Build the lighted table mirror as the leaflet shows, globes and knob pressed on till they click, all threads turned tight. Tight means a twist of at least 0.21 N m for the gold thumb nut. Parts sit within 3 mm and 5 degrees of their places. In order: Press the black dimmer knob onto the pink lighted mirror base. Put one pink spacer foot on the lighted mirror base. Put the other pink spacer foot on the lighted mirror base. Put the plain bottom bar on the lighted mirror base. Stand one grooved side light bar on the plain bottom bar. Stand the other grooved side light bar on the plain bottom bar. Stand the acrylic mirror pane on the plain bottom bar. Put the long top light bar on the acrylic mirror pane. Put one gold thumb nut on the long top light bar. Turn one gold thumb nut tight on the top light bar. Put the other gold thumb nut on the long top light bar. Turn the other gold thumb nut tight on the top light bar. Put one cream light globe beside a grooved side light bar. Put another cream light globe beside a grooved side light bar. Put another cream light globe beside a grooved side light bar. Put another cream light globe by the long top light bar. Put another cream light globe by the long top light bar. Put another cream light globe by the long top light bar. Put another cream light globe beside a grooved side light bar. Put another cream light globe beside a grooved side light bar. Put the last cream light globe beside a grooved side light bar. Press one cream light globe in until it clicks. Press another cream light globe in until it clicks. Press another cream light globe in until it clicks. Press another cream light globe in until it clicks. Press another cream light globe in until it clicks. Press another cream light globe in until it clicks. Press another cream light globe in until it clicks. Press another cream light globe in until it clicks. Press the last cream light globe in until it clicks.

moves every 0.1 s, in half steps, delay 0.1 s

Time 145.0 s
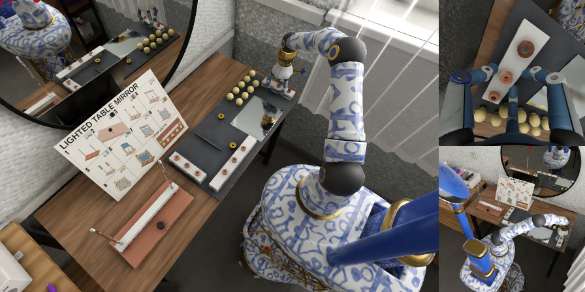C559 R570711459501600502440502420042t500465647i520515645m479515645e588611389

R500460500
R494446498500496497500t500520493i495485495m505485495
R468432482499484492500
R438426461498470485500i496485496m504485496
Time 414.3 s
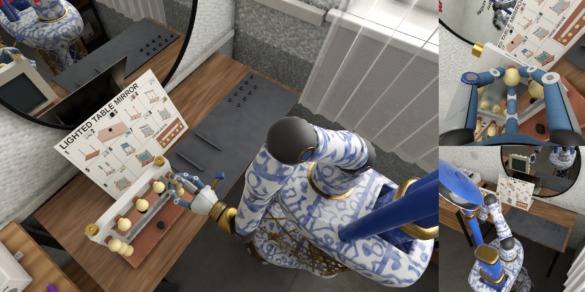C559 R464671321418498558497600500028t500478646i520511646m481511646e534600312

Rt500497500i502502500m498501500
Rt500492500i506504500m493504500
Rt500494500
Ri504502500
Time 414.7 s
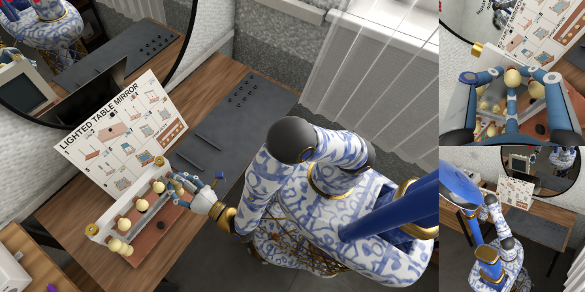C559 R464671322418498558498600500034t500474646i522513646m479512646e534600313

Rm498501500
hold
R501500498
R507500495
R512498492
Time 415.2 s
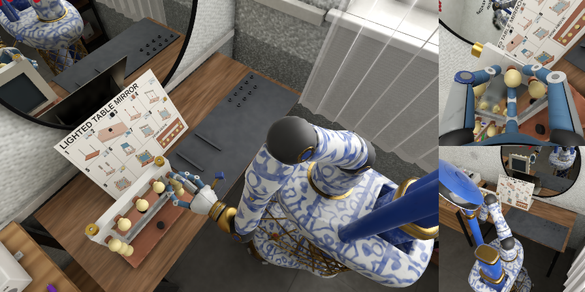C559 R464671321418498558498600500043t500470646i525515646m474515646e534600312

R520498486
R528500480t500497500i503502500m497502500
R538502469t500491500i508505500m492504500
R546502463497502500500t500486500i512507500m488507500
